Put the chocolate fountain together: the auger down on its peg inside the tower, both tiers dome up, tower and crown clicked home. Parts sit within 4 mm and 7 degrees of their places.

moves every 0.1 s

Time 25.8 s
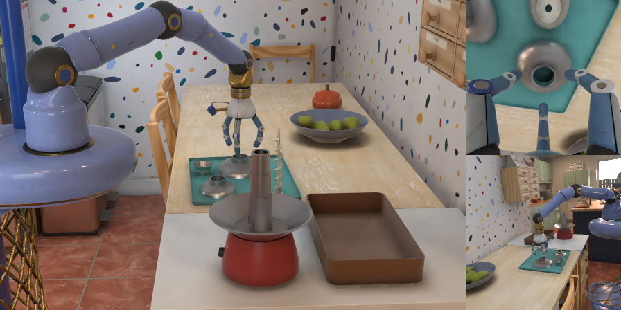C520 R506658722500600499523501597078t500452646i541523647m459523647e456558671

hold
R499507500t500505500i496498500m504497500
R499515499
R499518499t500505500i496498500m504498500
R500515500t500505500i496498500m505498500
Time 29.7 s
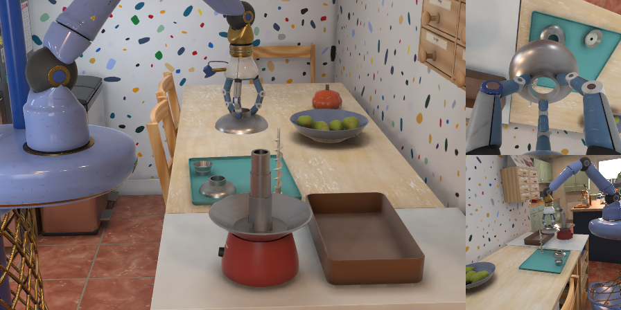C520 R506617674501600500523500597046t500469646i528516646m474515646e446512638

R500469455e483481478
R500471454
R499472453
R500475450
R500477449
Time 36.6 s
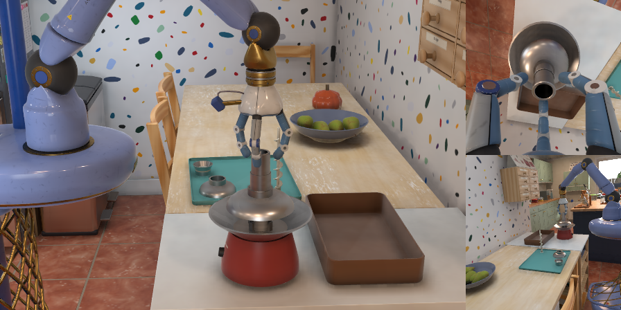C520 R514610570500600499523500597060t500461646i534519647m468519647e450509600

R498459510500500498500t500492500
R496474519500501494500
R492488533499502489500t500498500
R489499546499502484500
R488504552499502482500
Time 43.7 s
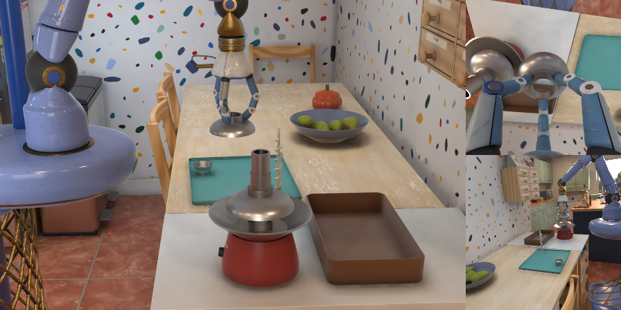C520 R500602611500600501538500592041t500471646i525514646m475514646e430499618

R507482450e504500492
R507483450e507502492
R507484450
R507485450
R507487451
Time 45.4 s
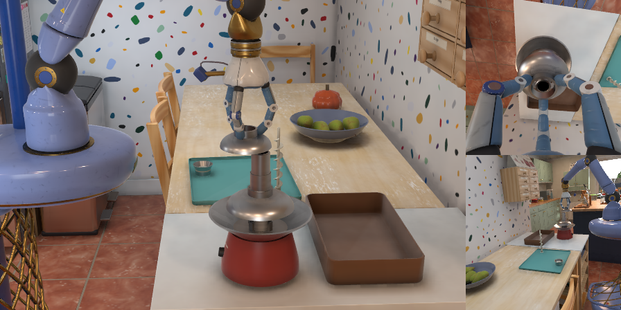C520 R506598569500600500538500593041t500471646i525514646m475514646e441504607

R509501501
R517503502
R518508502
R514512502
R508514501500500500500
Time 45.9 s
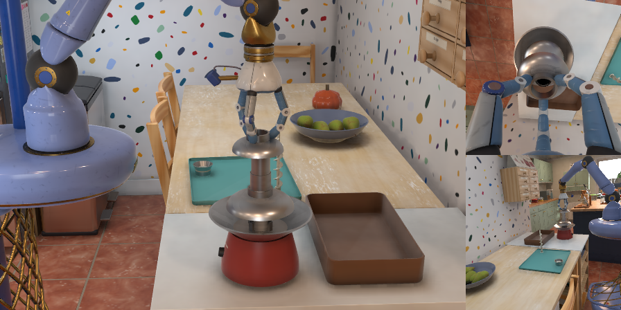C520 R513601570499600500538500593041t500471647i525514646m475514646e448507606

R503516501
R500513500
R500509500
R500505500
R500503500
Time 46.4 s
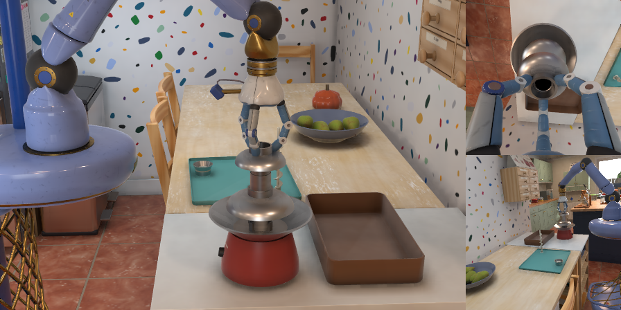C520 R514608570499600500538501593041t500471647i525514646m475514646e450509606

hold
hold
hold
R500508500
R500516500
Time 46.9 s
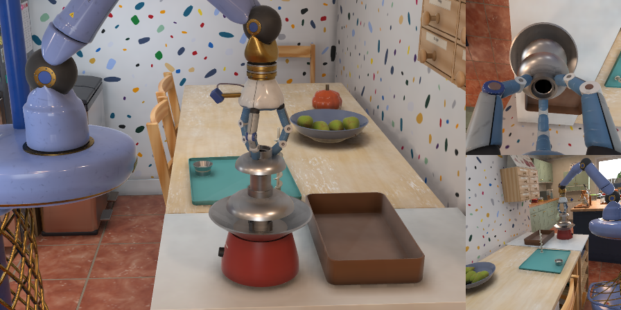C520 R514611570499600500538500593041t500471647i525514646m475514646e451510606

R500519500e508506502
R499517500
R499513501
R500508500
R500505500
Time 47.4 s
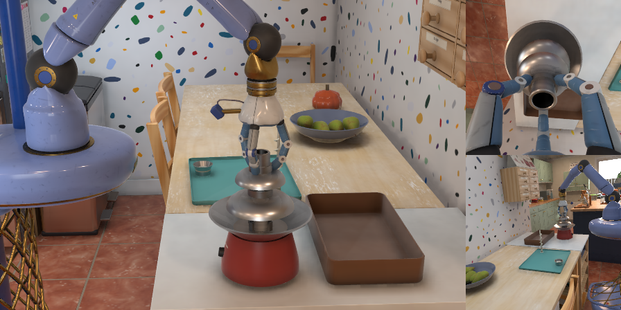C520 R514618570499600500538500592041t500471647i525514646m475514646e455513606

R500503500
Ri483487492
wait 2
Rt500508497i491494497m509494497
R500498500t500501500i499500500m500500501
R500492500t500499500i501501500m499500500
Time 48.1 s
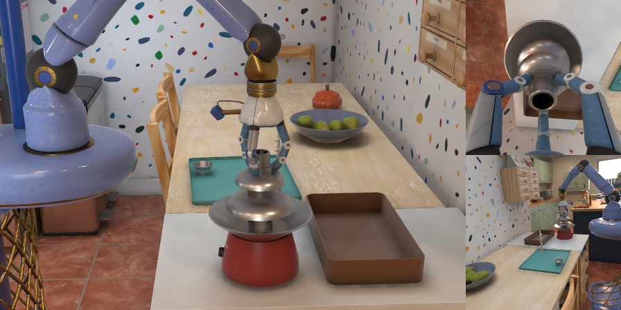C520 R514618570499600500538500592044t500469647i526515647m474515647e455513606

R500484500t500499500i501501500m499501500
R500471500t500498500i501501500m499501499
R500463501t500498499i502501499m498501499
R500465507500500499500t500495500i505503500m495503500
R502473515500500496500m495503500
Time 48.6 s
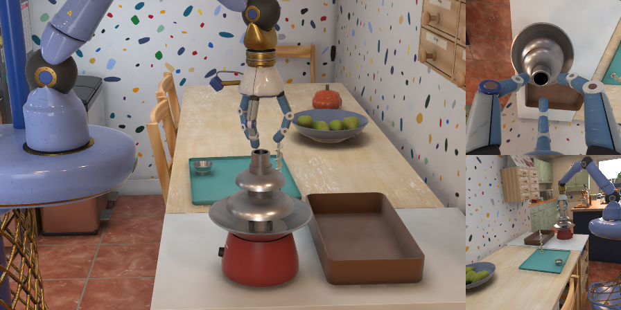C520 R514602572501600500538500593053t500465647i530517647m471517647e448508607

R505484529499500491500
R506494542499500486500
R507500550499500484500
R507502552499500484500
R508503552500500484500
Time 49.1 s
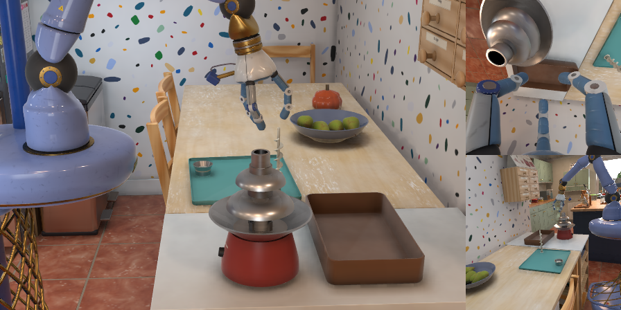C520 R518600596527596497537492593057t500463647i531518647m468519646e434500614

R507504551503500485500
R507506551505500486500
R508507551505500488500
R509507552504499493500e502503517
R509508551504499500500
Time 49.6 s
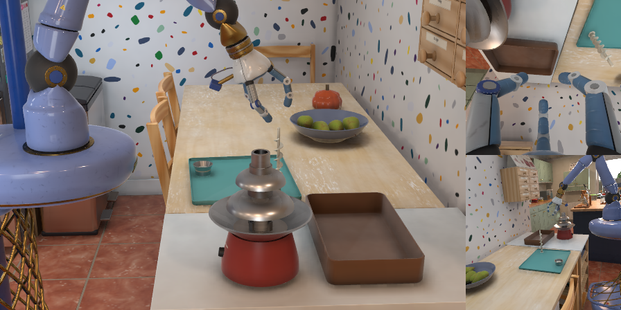C520 R523603624545589504534479592057t500463647i531518647m468519646e429498620

R510508551504499507500
R510508550503500511500
R510509551501500514500
R511509551500500515500
R511509550499500515500
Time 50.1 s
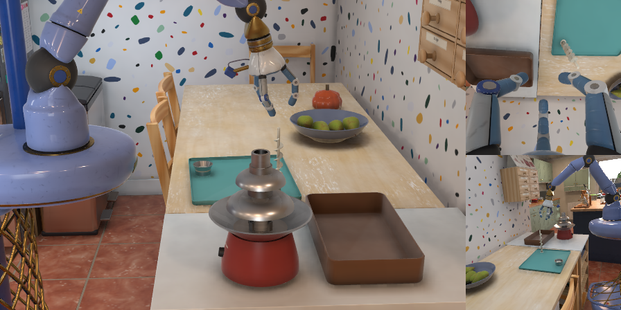C520 R528608652523597506539486591057t500463647i531518647m468519646e441507634

R511509550497500515500
R510510546496500515500
R509512540496500515500
R506517528498500510500e523536519
R504521518
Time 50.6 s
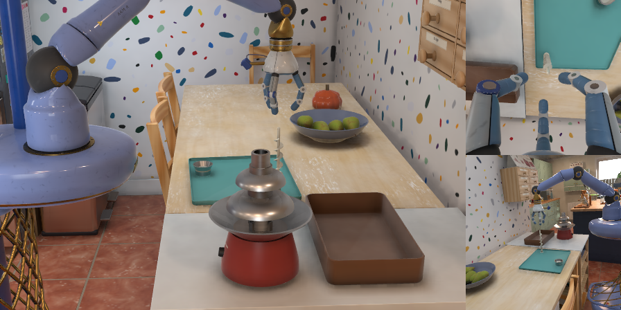C520 R531616673499600499541501591057t500463647i531518647m468519646e457528649

R501518510
R501512504
R501507500
R500504500
R500502500
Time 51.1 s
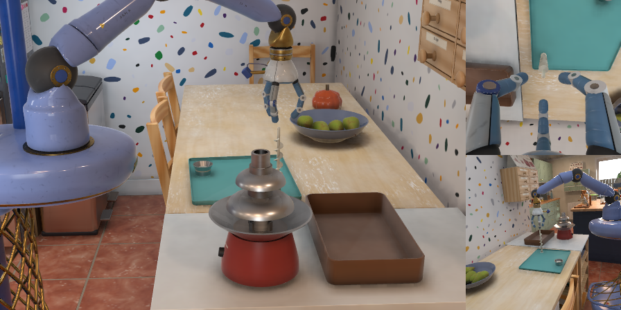C520 R532621675500600500540501591057t500463647i531518647m468519646e459531651

hold
hold
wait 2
R499508499t500505500i495497500m504498500
R498516498
R498518499t500505500i495497500m504497500
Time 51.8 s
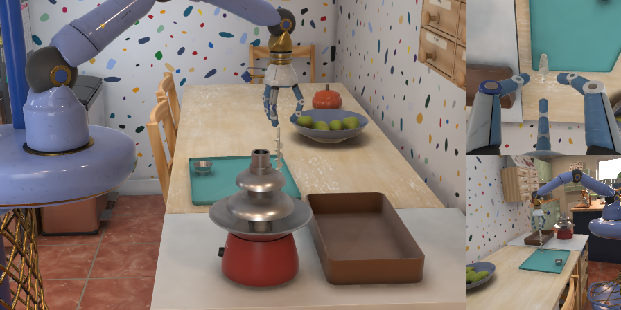C520 R531624674500600500541501591050t500467647i528517647m471517646e459532651

R499516500t500505500i495497500m504497500
R500512500t500505500i495497500m504498500
R500509499t500505500i495497500m504498500
R500505499t500505500i495497500m504498500
R500502500t500505500i495497500m504498500
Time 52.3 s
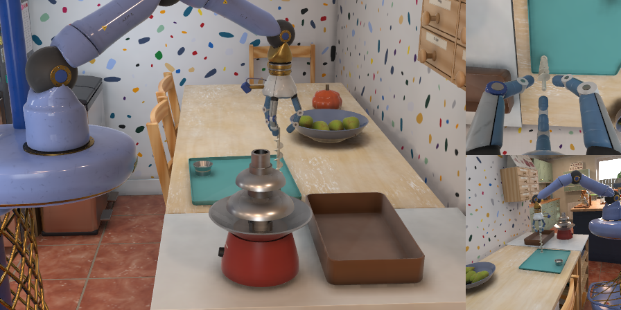C520 R531631674500600500541501591036t500475647i521512647m476514646e461535652

R500501500t500505500i495497500m504498500
Rt500505500i495497500m504498500
Rt500505500i495497500m504497500
Rt500505500i495497500m504497500
Rt500505500i495497500m504497500
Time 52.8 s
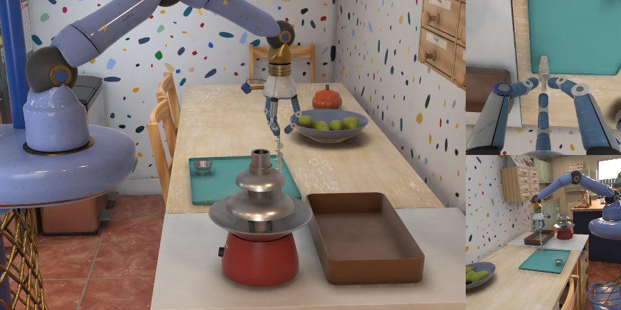C520 R531631674500600500540500591020t500483647i514508647m482510647e461535652

Rt500505500i495497500m504498500
Rt500505500i495497500m504498500
Rt500505500i495497499m504498500
Rt500505500i494497499m504498500
Rt500505500i495497500m505498500
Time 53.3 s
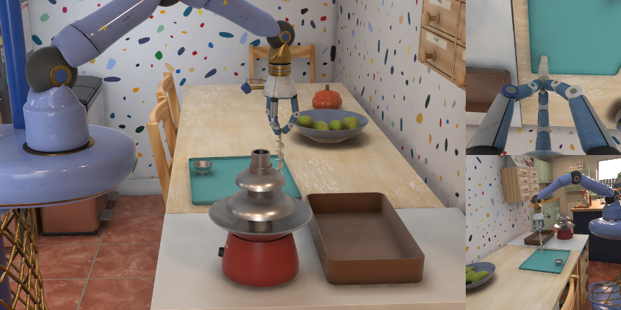C520 R531631674500600500540500591006t500490647i507504647m487507647e461535652

Rt500501499i499499499m501499499
Rt500505497i494496496m506496496
Rt500509495i489493492m511493493
Rt500511494i487492491m514492492
R500498500
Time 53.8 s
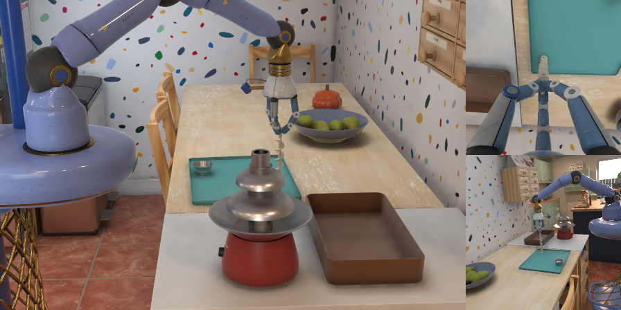C520 R531631674500600500540500591002t500492646i505503646m488506646e461535652

R500490500
R500481500i488493492
R499472500
R499465497
R498463487
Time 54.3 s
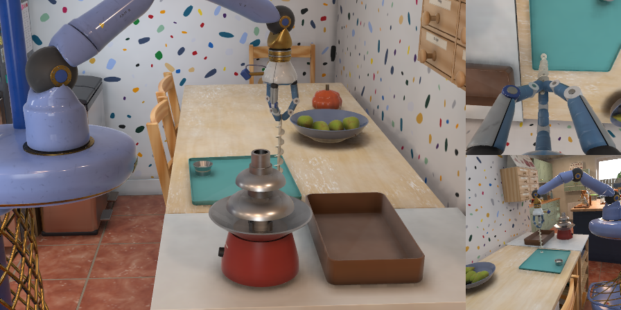C520 R531620674500600500540500591002t500492646i505503646m489507646e458530650

R496464475500501501500
R494467464
R492470457500501500500e485475482
R491471453499502500500
R491471452
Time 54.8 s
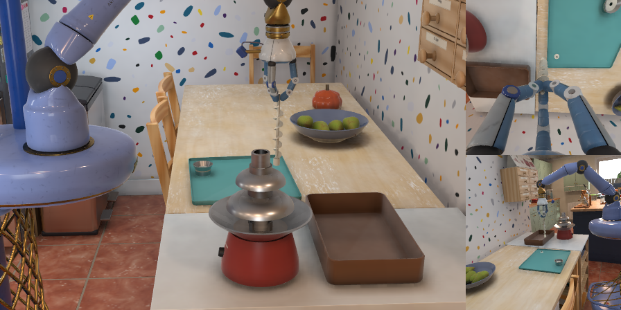C520 R528602654500600500543500591002t500492646i505503646m489507646e451516640

R492471452500501501500
R492471452500501501500
R492471452499501501500
R492472452499501501500
R492472453499502500500
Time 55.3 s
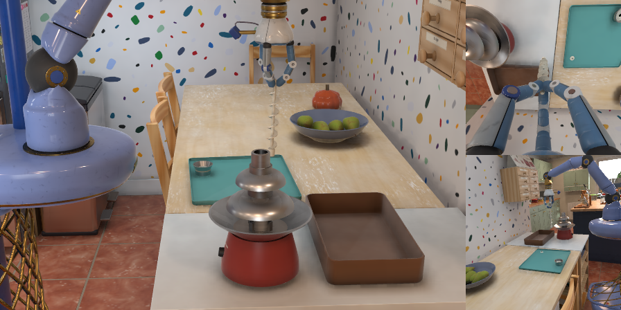C520 R524587629500600500544500590002t500492646i505503646m489507646e444507627

R491471452
R491471453500501501500
R492472453500501501500i488494492
R493472452
R492471453499502500500
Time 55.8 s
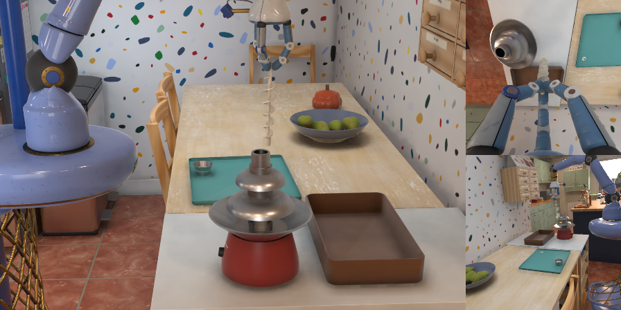C520 R519571603500600500546500589002t500492646i505503646m489507646e439503617

R492471453e500499488
R492472453e503501488
R492473454500501501500e505502486
R492476456500502501500e507503485
R494489464e506504488
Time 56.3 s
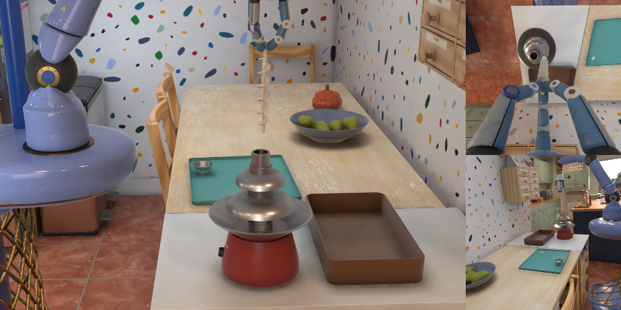C520 R515556578499600500549500587002t500492646i505503646m489507646e441503610

R496502475
R497509486
R499511495
R500509499
R500505500
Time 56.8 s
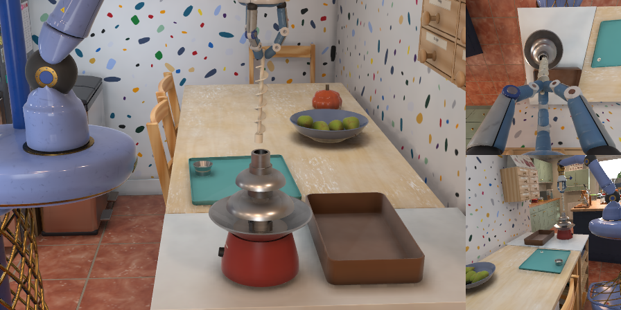C520 R514559570499600500549500587002t500492646i505503646m489507646e442504607

hold
hold
R500500500
hold
hold
R499504501498500498500i488495493m513491492
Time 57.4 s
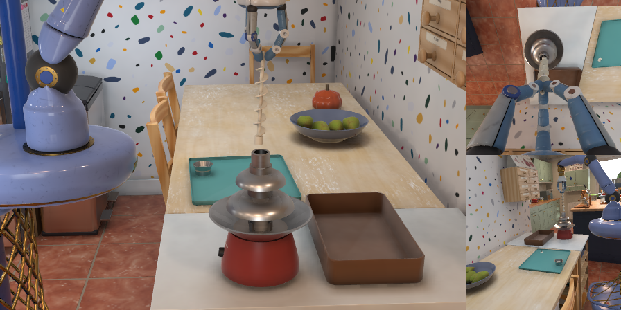C520 R514560570499600500549501587002t500492646i505503646m489507646e442504607

R498510501497500496500
R497514501
R498516500
R501518500500500499500
R500519501
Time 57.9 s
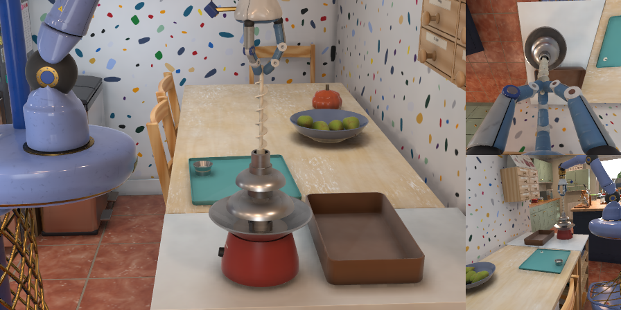C520 R513568570503600497549501587002t500492646i505504646m488506646e439502609

R499520500
R500521500
R501525500
R500529500
R500534500
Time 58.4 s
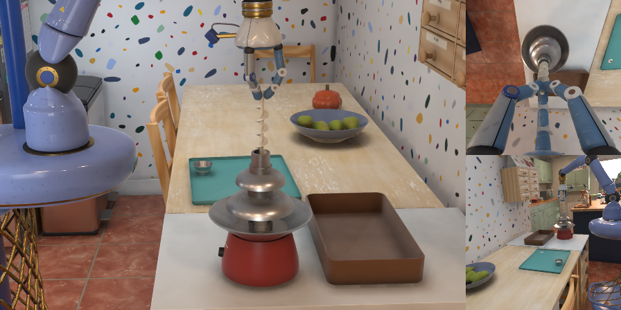C520 R513582570503600497549501587002t500492646i505504646m488506646e440503609

R500537500t499509495i489494493m514492492
R500539500
R499538500
R499530500e511507502
R500521499
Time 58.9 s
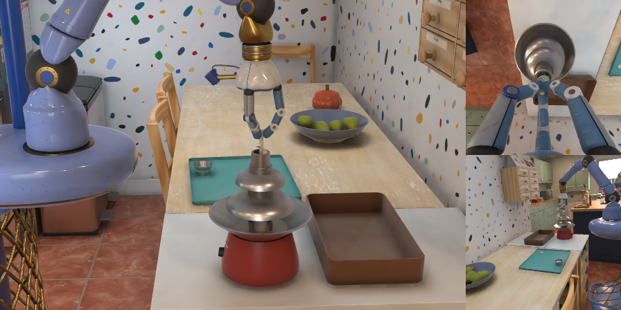C520 R513602570503600497549501587002t500492646i505503646m488506646e446506609

R500514500
R500511500
R500507500
R500504500
R500502500
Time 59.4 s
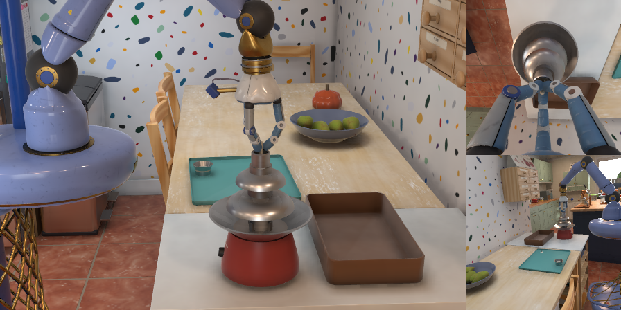C520 R513607570503600497549501587002t500492646i505503646m488506646e448508609

hold
hold
Rt499505498i494497497m508496496
R500499500t500499500i499500500m501500500
R500492500i501500500m499500500
R500483500t500499500i501501500m499501500
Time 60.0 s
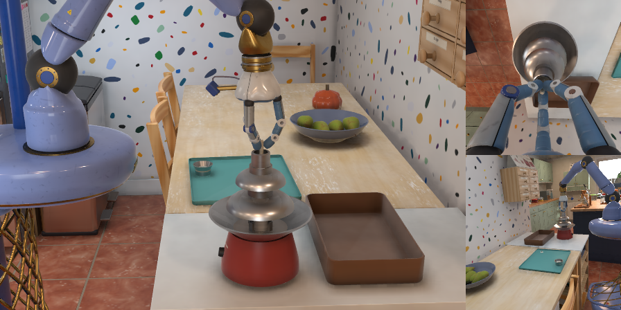C520 R513605570504600497549501587005t500491647i506504647m487507647e448507609

R499473503t500498499i502501499m499501499
R498470506t500498499i502502499m498501499
R495478515500497496500t500491500i510505500m493504500
R491489525499494492500t500486501i514508501m488507501
R485497538498491489500t500482501i517509501m485509501
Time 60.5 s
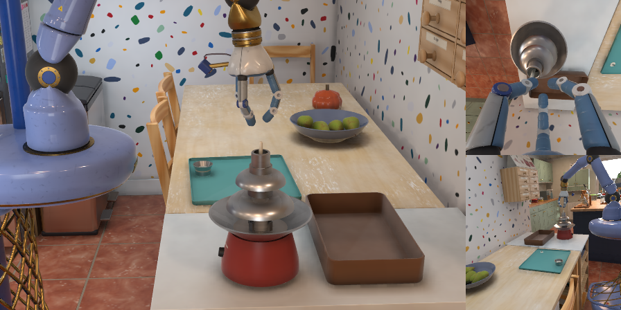C520 R510594579512599496544498590028t500479647i517510646m478512647e437501611

R483502548498489487500t500482500i517510500m484509500
R482505551499489486500t500482500i517510500m484510500
R483506551499489486500t500483500i517510500m484510500
R485507551499489487500t500488500m490506500
R488510551499488488500m496502500
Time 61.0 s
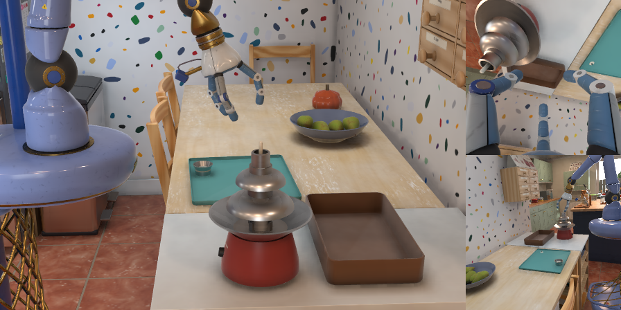C520 R502597606538593498523492597079t500453647i540523647m457525647e413494611

R491513551500489493500m501499500
R494515551502489498500
R496518551502489501500i501500500
R497521551502489501500
R496523551502489501500
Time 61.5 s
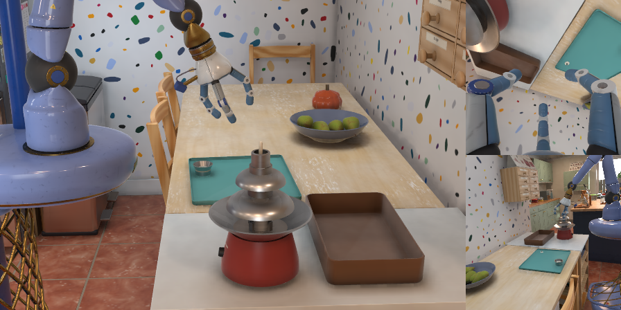C520 R499607634540591508502490599080t500452647i541524646m458524647e415494616

R495524549502489501500
R492525548502489501500
R489526547502489500500
R487527546503489500500
R486528546503489500500
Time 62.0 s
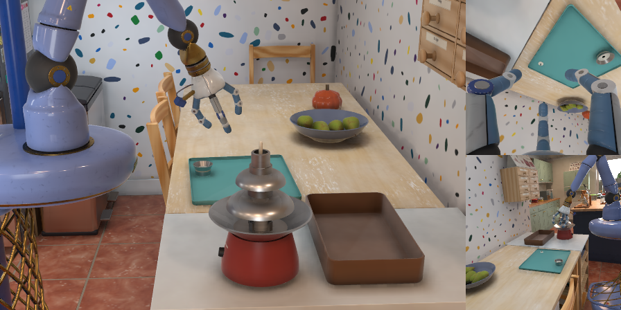C520 R494621660537591519482487598080t500452647i541524646m458524647e426498626

R486528545502489500500
R486527546501490500500
R487527545499490503500
R488527545495490507500
R490527546492490509500e506525545
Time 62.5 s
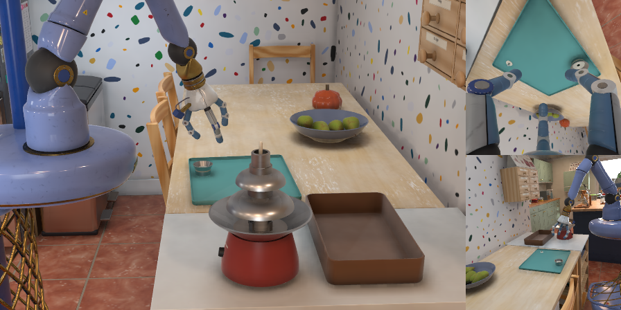C520 R486636685527594521465490593080t500452647i541524646m458524647e434507643

R490526547490490510500e504529547
R490525548489490511500e505533544
R491525546489490511500e508536540
R492525542490490511500e510539535
R493524535491491510500
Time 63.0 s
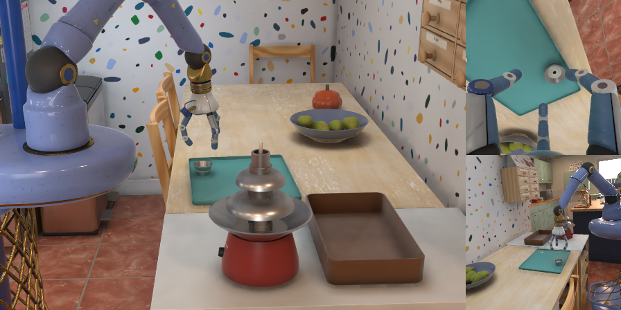C520 R480651708504600503449499586080t500452647i541524646m458524647e437526666

R495525526494494507500
R496527518498497503500
R498522510
R499515504
R500509501
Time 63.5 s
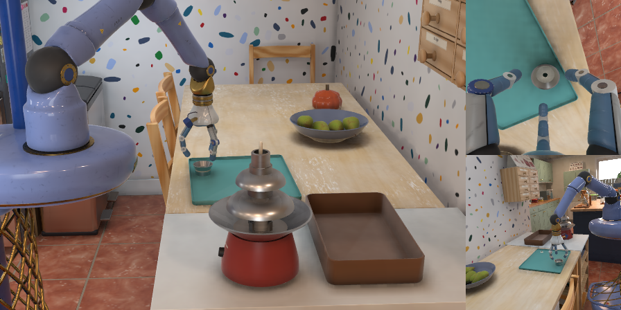C520 R478662715500600499445500584080t500452647i541524646m458524647e441540674

R500504500
R500501500
hold
hold
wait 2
R500500500500511500500
